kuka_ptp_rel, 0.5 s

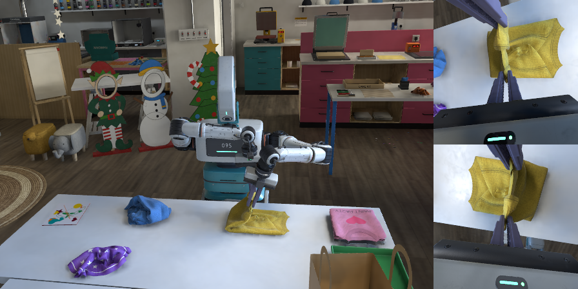R joints 120 -8 -93 88 120 -80 93, 316 139 894, 0 7 -100, -1 -100 -7, 8. L joints 99 41 -82 90 117 -97 -125, 446 142 893, -19 -30 -93, -6 95 -29, 10. Torso joints 195. Base. Camera 1930 280 1725, -92 -17 -35, -17 99 -4

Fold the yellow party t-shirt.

R: PTP_REL {A1 -4.24, A2 -4.42, A3 -2.58, A4 -2.29, A5 -4.01, A6 6.40, A7 1.23}
R: GRIP(6.6)
L: PTP_REL {A1 -7.17, A2 10.02, A3 1.50, A4 2.76, A5 0.17, A6 4.86, A7 -8.20}
L: GRIP(5.1)
